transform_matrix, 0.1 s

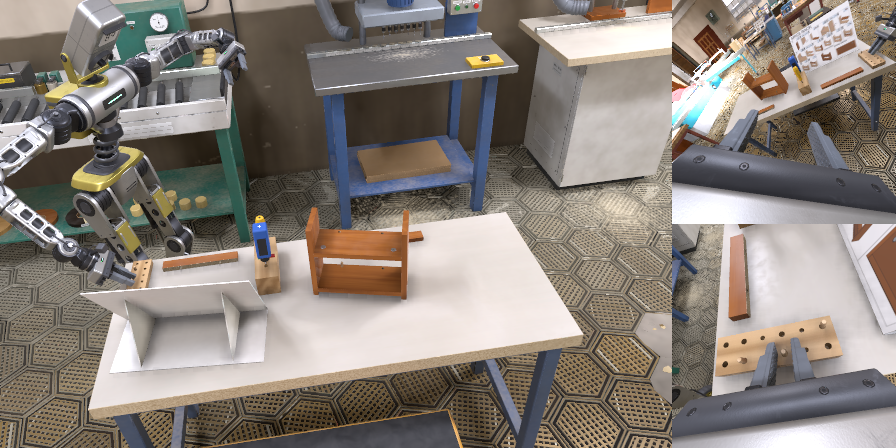R 379 -454 38, 63 32 -71, 46 -89 0, 20. L 451 269 415, 58 -73 -36, -71 -23 -67, 70. Base. Camera 1490 -1385 1194, -31 73 -62, 94 34 -7
right matrix: 0.624 0.462 0.630 0.379 0.329 -0.887 0.325 -0.454 0.709 0.004 -0.706 0.038; gripper: 0.020
left matrix: -0.404 -0.707 0.581 0.451 -0.641 -0.234 -0.731 0.269 0.652 -0.667 -0.359 0.415; gripper: 0.070
base: 0.000 0.000 0.000

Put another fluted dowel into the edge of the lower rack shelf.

right gripper: 0.000
